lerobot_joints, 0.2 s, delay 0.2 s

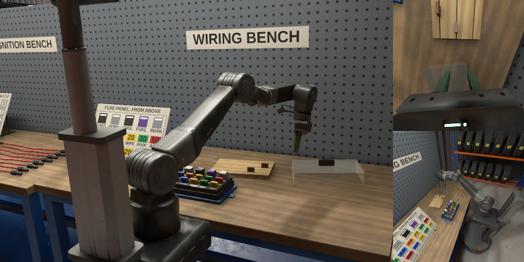R joints 15 73 20 8 91 58, 763 -224 113, -4 16 -99, 96 28 1, 40. Torso joints 541. Base. Camera -820 -650 659, 84 47 -27, 47 -88 -6
{"j1.pos": 15.2, "j2.pos": 73.0, "j3.pos": 20.4, "j4.pos": 8.2, "j5.pos": 91.3, "j6.pos": 58.2, "grip.pos": 36, "t1.pos": 541.5, "forward.pos": 0.0, "left.pos": 0.0, "turn_left.pos": 0.0}

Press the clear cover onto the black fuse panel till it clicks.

{"j1.pos": 20.2, "j2.pos": 76.8, "j3.pos": 12.4, "j4.pos": 0.8, "j5.pos": 91.6, "j6.pos": 50.5, "grip.pos": 33, "t1.pos": 541.4, "forward.pos": -0.1, "left.pos": 0.2, "turn_left.pos": 0.0}
